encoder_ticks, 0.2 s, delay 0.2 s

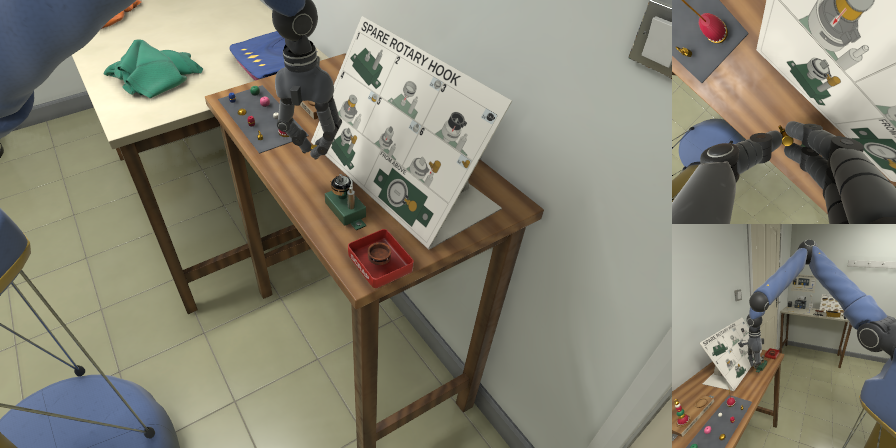R joints -10 127 -9 125 -53 17 -139, 518 -590 103, 1 -3 -100, 0 -100 3, 2, tips 0 -13 177, 15 11 178, -15 11 178. Torso joints 615. Base. Camera -296 -925 738, 67 24 -70, 30 -95 -4
1938,3496,1941,3468,1448,2238,467,2,0,-13,177,15,11,178,-15,11,178,615,0,0,2048

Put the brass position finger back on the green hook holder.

2073,3508,1772,3457,1449,2257,299,0,0,-8,175,15,8,176,-15,7,177,616,0,0,2048
